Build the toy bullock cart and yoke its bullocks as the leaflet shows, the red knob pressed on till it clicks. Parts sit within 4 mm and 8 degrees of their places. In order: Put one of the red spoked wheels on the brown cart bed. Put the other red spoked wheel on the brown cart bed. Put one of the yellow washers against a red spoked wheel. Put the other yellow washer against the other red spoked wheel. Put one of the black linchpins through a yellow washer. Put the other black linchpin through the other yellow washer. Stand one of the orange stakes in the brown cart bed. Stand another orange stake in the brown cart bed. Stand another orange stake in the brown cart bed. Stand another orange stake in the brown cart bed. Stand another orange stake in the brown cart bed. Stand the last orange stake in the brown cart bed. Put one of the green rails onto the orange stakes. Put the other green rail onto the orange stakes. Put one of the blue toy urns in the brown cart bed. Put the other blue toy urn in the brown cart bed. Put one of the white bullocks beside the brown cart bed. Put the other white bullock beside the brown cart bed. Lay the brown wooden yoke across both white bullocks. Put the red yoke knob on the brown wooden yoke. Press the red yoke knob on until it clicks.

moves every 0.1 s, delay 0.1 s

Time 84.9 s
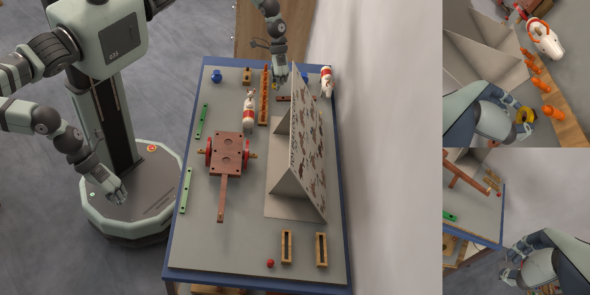C551 R435746403507600494579491440017t513524605i519555606m505554606r491533555e345686429 L555772537498600501480498598014t513478605i513440606m506463558r492465551e516690610

L487482445499503500500
L485490445499502500500
L484495445
L483499444
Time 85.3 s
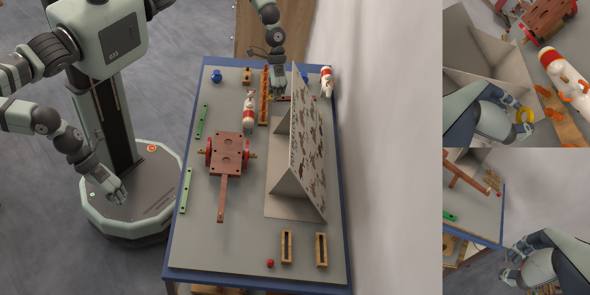C551 R435746403507600494579491440017t513524605i519555606m505554606r491533555e345686429 L549767514498600501483499599014t513478605i513440606m506463558r492465551e522683593

L483501444500501500500
L483502444500502500500
L484501444499504500500
L486500443499508500500
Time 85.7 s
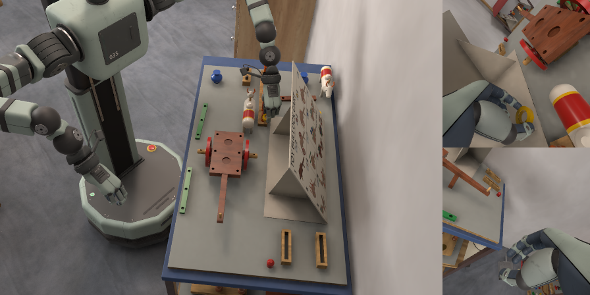C551 R435746403507600494579491440017t513524605i519555606m505554606r491533555e345686430 L542768491498600502486498599014t513478605i513440606m506463558r492465551e525680572

L489500443499511500500e499510447
L490500445499513500500
L492501450499514501500
L494505463500511500500
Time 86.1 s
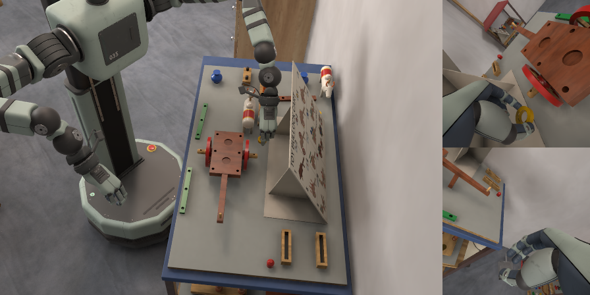C551 R435746403507600494579491440017t513524605i519555606m505554606r491533555e345686430 L537769468497600501504499600014t513478605i513440606m506463558r492465551e523684551

L496511478500507500500
L499509492
L500503499499501500500
hold
